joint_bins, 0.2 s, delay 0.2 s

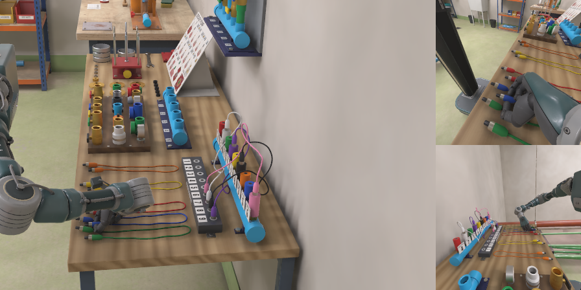R joints 42 68 -64 103 116 -80 -55, 322 -216 -1, -51 0 -86, 1 100 0, 6, tips 18 31 107, 18 61 108, 6 43 74, -10 40 66, -22 39 59. Torso joints 646. Base. Camera 369 -1564 915, 18 88 -44, 98 -18 5

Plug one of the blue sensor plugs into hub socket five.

128 128 128 128 128 128 128 0 129 137 123 129 119 122 128 128 125 128 128 126 129 128 127 128 128 128 128
